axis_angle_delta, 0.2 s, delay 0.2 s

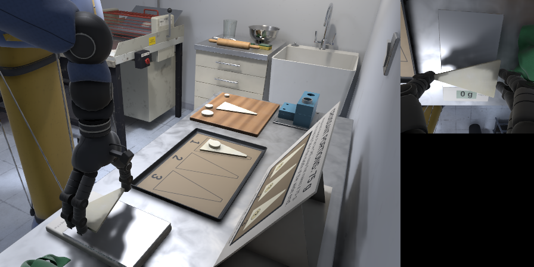R 540 -692 77, -2 -3 -100, -30 -95 3, 131, tips 0 -79 176, 15 75 180, -15 74 178. Camera 837 -1183 549, -15 87 -47, 98 19 4

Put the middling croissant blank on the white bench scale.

position: -0.1 -0.7 -3.6; rotation: -0.74 -0.23 0.63 0.7; gripper: 11.7; thumb: 0.0 0.0 0.0; middle: 0.0 -0.1 0.0
